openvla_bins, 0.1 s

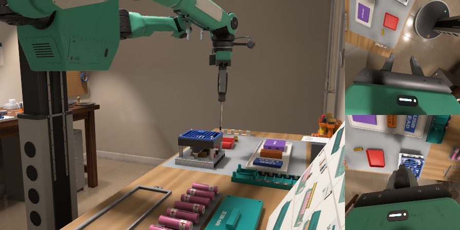R 168 -91 999, 0 99 16, -12 16 -98, 29. L 95 -325 1241, 0 99 14, -98 -2 17, 45. Base. Camera 309, -1 -99 -15

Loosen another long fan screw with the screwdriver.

128 128 128 128 89 122 0 128 128 128 128 128 128 105 128 128 128
